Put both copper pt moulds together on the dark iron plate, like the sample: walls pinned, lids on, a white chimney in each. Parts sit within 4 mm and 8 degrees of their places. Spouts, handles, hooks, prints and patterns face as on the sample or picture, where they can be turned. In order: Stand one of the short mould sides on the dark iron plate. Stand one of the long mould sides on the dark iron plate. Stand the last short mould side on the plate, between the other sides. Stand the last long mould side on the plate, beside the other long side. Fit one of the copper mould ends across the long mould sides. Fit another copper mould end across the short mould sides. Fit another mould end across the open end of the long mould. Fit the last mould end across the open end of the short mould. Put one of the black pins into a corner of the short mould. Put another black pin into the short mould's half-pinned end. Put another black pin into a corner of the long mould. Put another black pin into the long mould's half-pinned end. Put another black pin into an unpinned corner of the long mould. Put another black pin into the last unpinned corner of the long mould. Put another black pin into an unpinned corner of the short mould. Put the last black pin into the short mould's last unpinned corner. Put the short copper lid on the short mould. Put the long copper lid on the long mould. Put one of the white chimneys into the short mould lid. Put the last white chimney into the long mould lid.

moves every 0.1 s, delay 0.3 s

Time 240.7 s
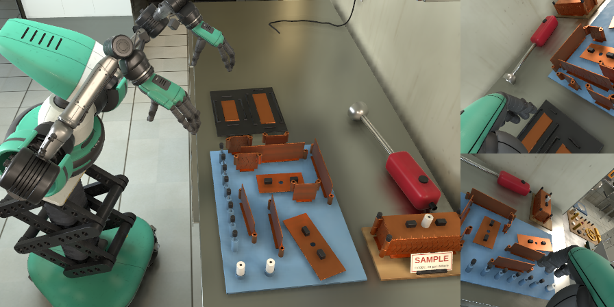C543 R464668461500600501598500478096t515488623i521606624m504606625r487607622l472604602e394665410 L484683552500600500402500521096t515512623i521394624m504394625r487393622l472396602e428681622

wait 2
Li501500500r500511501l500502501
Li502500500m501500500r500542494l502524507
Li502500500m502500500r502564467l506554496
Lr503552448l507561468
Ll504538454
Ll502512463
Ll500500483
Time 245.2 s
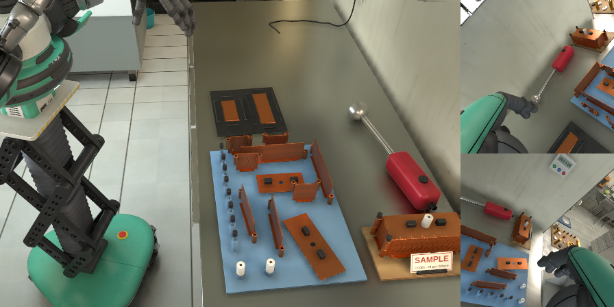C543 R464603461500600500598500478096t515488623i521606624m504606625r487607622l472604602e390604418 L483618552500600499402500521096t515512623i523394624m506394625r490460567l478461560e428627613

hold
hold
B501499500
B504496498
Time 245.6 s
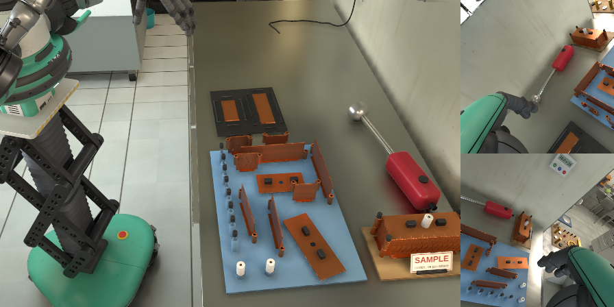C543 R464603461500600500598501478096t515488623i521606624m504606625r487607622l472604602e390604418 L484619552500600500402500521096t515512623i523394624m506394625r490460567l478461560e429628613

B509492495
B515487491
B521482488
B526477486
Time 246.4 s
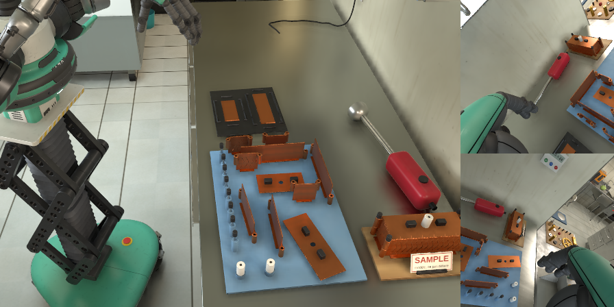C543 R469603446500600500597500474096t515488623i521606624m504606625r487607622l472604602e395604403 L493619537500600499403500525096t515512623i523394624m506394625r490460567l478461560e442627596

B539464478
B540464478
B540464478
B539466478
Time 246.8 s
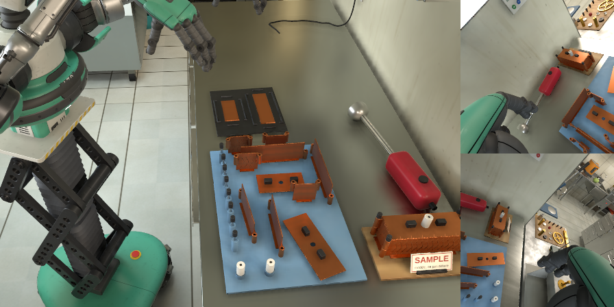C543 R477603422500600500595500469096t515488623i521606624m504606625r487607622l472604602e400604384 L505619511500600499405500531096t515512623i523394624m506394625r490460567l478461560e459627573

B536468480
B533471481
B530474483
B526477486
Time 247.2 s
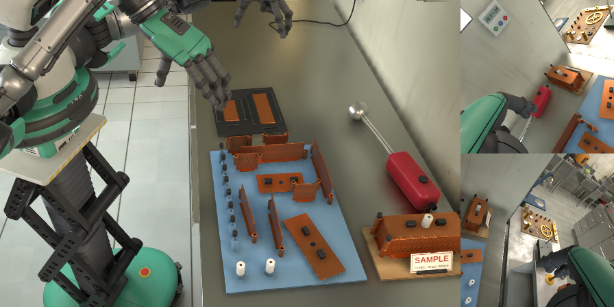C543 R484603395500600501593501463096t515488623i521606624m504606625r487607622l472604602e404604363 L518619482500600500407500537096t515512623i523394624m506394625r490460567l478461560e475627548

B521481489
B515486491
B510491494
hold
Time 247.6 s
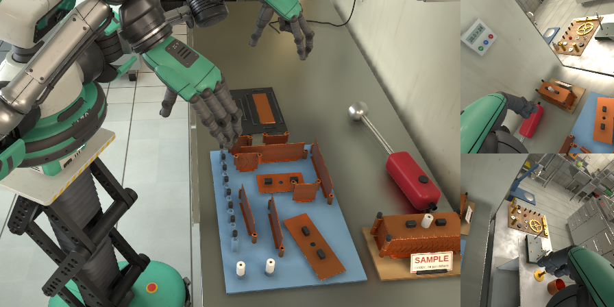C543 R487603376500600501591501458096t515488623i521606624m504606625r487607622l472604602e406604349 L525619462500600500409500541096t515512623i523394624m506394625r490460567l478461560e485627531

hold
hold
hold
hold
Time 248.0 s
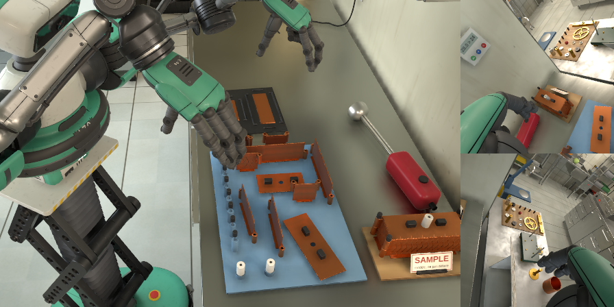C543 R488603370500600501590501457096t515488623i521606624m504606625r487607622l472604602e406604346 L527619455500600500409500543096t515512623i523394624m506394625r490460567l478461560e487627527

hold
hold
hold
hold
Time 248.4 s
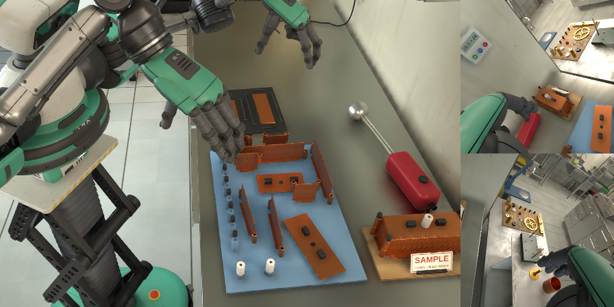C543 R487603372500600500590500457096t515488623i521606624m504606625r487607622l472604602e406604346 L527618457500600499409500542096t515512623i523394624m506394625r490460567l478461560e487627527

L498507501500499500500t500498501i501505501m500502500
L497516499500497500500t500493501i501511501m500508500
L497522498500496500500t500489501i500514501m500512500
L496524497500495500500t500488501i500512500m500512500
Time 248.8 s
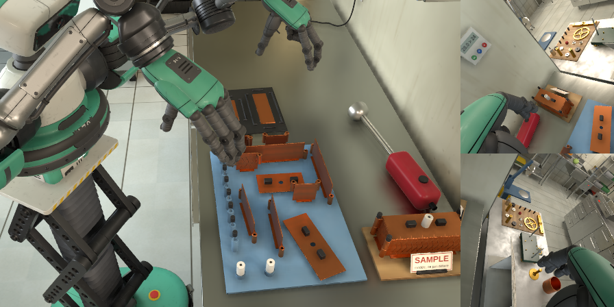C543 R487603371500600501590500457096t515488623i521606624m504606625r487607622l472604602e406604346 L527619456500600500409500542096t515512623i523395624m506394625r490460567l478461560e487628527

L495527497500495500500t500488500i500511500m500512500
L495530498500495500500t500488500i500511500m500512500
L495533498500494500500t500488500i500512500m500512500
L494535497500493500500t500488500i500512500m500512500
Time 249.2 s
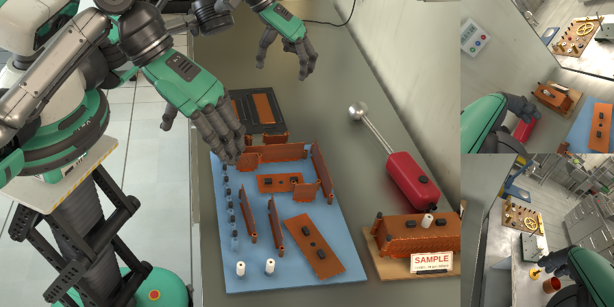C543 R488603371500600501590500457096t515488623i521606624m504606625r487607622l472604602e406604346 L525628455500600500407500537076t515500625i524411626m506407625r490460567l478461560e486633531

L494537497500493500500t500489500i500511500m500512500
L493539496500493501500t500490500i500506500m500510500
L493541497500492501500t500492500i500503500m500505500e496512508
L493542497500492500500t500497500m500503500e496510507
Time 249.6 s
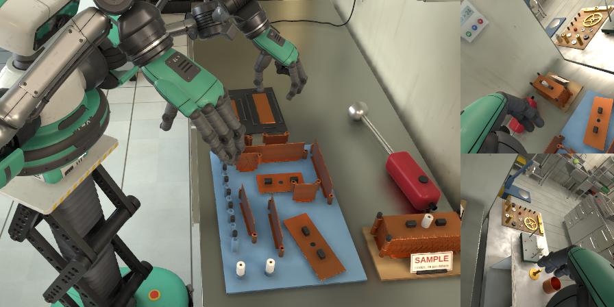C543 R487603371500600501590500457096t515488623i521606624m504606625r487607622l472604602e406604346 L523642454501600499404501528047t515485625i524425626m506422625r490460567l478461560e485638534

L493543496500492500500i500502500
L493544496500492500500t500491498i499506499m500506499r500500498l501499498
L493545496500492500500t500499500i500500499m501500500r500500499l501500500
L493545496500492500500i500498500
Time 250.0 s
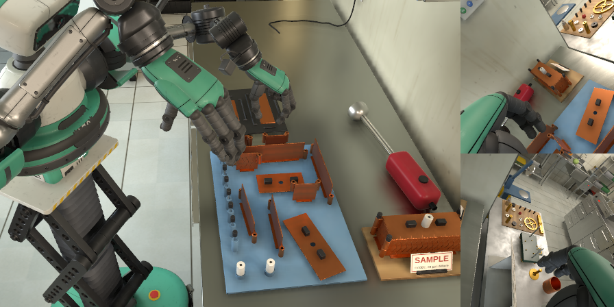C543 R487603371500600501590500457096t515488623i521606624m504606625r487607622l472604602e406604346 L521660453500600499401500517033t515477625i524430626m506429625r490460567l478461560e483643536

L493544496500492500500r500500501l500500501
L493542496500492500500m500499500
L493541497500492500500
L493540497500493500500e500512494
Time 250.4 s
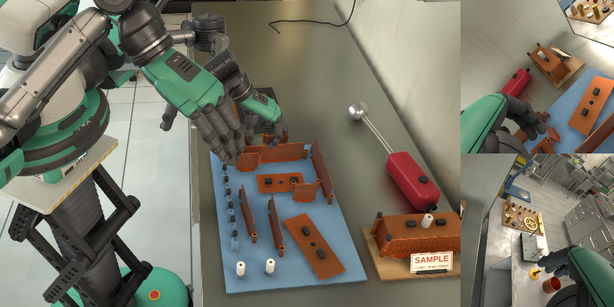C543 R487603371500600501590500457096t515488623i521606624m504606625r487607622l472604602e406604346 L518679451500600499400500505030t515475624i524431625m507430625r490460566l479461560e483650536

L493539497500493500500
L494536497500493500500
L494534497500494500500
L495531497500494500500
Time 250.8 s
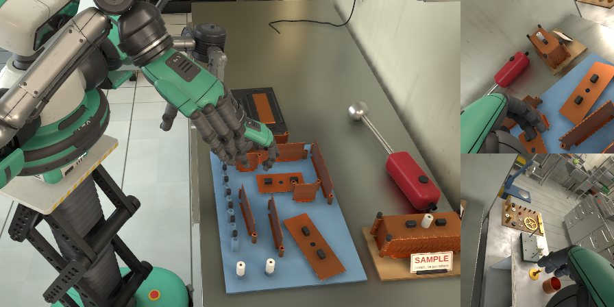C543 R487603371500600500590500457096t515488623i521606624m504606625r487607622l472604602e406604346 L515697450500600499400500494031t515476625i524430625m507430625r490460566l479461560e483656533

L496528497500495500500
L496526498500495500500
L496523498500496500500
L497518499500497500500e500505495
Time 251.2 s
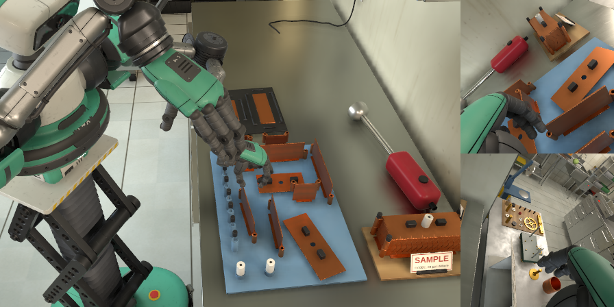C543 R487603371500600500590500457096t515488623i521606624m504606625r487607622l472604602e406604346 L513711448500600499401500485031t515476625i524430625m507430625r490460566l479461560e483662530

L498510499500498500500
hold
L499500500
hold
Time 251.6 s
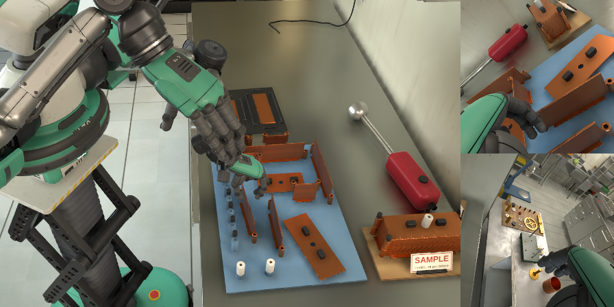C543 R487603371500600500590500457096t515488623i521606624m504606625r487607622l472604602e406604346 L512720448500600499402499479031t515476625i524430625m507430625r490460566l479461560e482665528

L500500501t500496500i500503500m500503500
L500503500t500494500i500505500m500505500
L501507500i500505500
L501512500500500499500t500495500i500505500m500505500
L501514500t500496500i500505500m500505500
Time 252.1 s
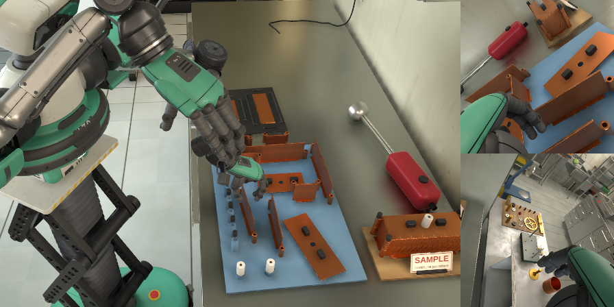C543 R487603371500600500590500457096t515488623i521606624m504606625r487607622l472604602e406604346 L511720447500600499402499479026t515473625i524432625m507432625r490460566l479461560e482665528

L500515500t500496500i500505500m500505500
L499514500t500495500i500505500m500505500
L499511500t500495500i500505500m500505500
L500507500t500495500i500505500m500505500
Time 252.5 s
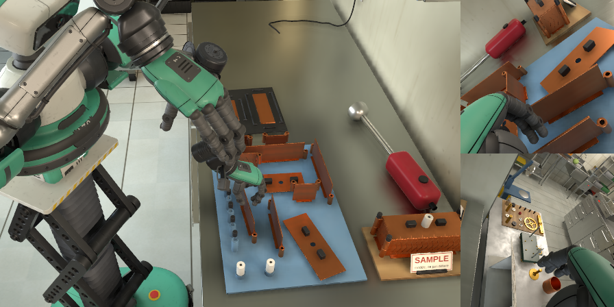C543 R487603371500600501590500457096t515488623i521606624m504606625r487607622l472604602e406604346 L512726447500600499402500479014t515468625i524439626m506439625r490460566l479461560e482668528

Lt500495500i500506500m500505500
Lt499495500i500506500m500505500
Lt499495500i500505500m500505500
Lt500495498i499503499m500502499r500500499l500500499
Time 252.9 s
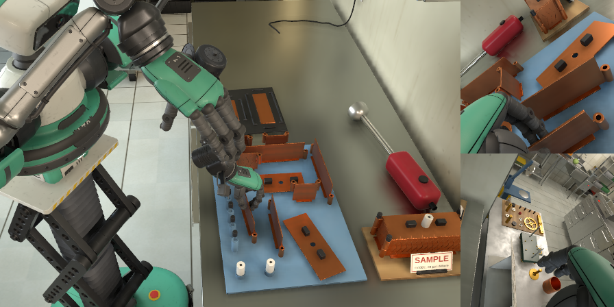C543 R487603371500600501590500457096t515488623i521606624m504606625r487607622l472604602e406604346 L512730447500600499402500479003t516462625i524445626m507445625r490460566l479461560e481669527

Lt501489495i498504497m499504497r500500497l500500497
Lt502484493i498506496m499506496
Lt502485494r500500497l501500497
Li499508498r500500497l501499498
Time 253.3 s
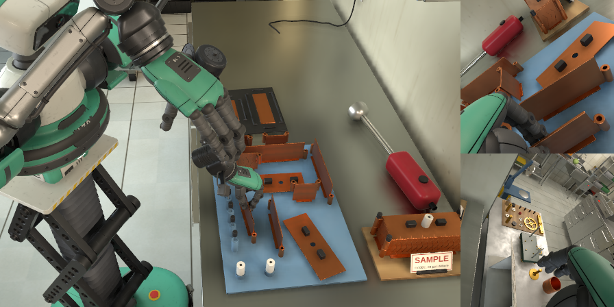C543 R487603371500600501590500457096t515488623i521606624m504606625r487607622l472604602e406604346 L512729447500600499402500479000t515461625i524447626m507446626r490460565l479461559e481669527

Lr500500497l501499498
Li498508497r500500497l500500498
L500497499r500500497l500500498
L500494500
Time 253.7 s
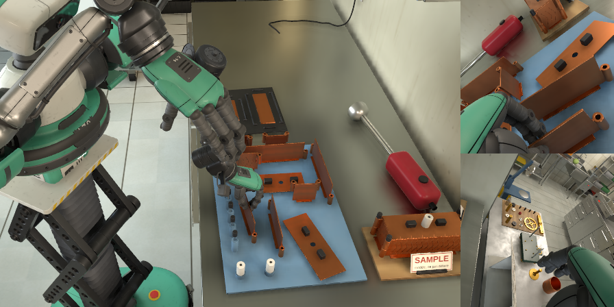C543 R487603371500600501590500457096t515488623i521606624m504606625r487607622l472604602e406604346 L512730447500600499402500479000t515460624i524447626m506446625r490460561l479460555e481669527

L500489500m499507497r500499497l500499498
L500483501500501500500
L499471503500502500500
L498462507500505500500r499499499l500499499e502482513
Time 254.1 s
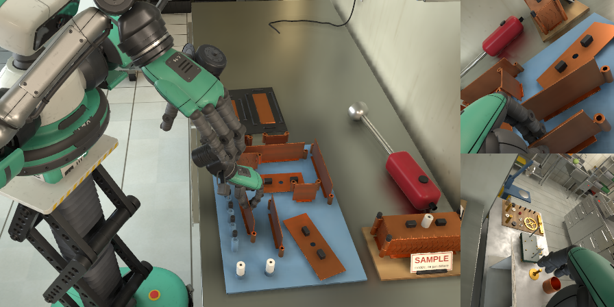C543 R488603371500600501590500457096t515488623i521606624m504606625r487607622l472604602e406604346 L512727447500600499402500479000t515460624i523447625m506446625r491460558l479460553e481668527

L497460515500511500500e497475525
L496463525500518500500
L494469534500525500500r500498499l500500499
L492476541500529500500
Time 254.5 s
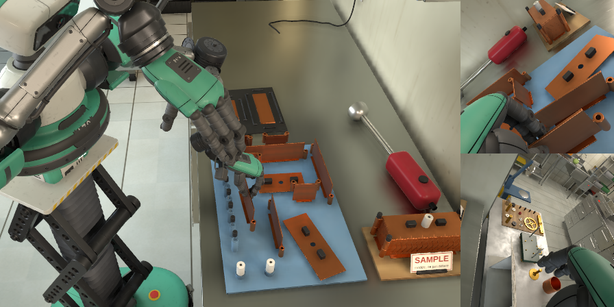C543 R488603371500600501590501457096t515488623i521606624m504606625r487607622l472604602e406604346 L511714450501600499401500487000t515460624i523447625m506447625r490459557l478458552e481662534

L491482545500532499500
L491487545499533499500
L491491545499534500500
L491494545499533500500
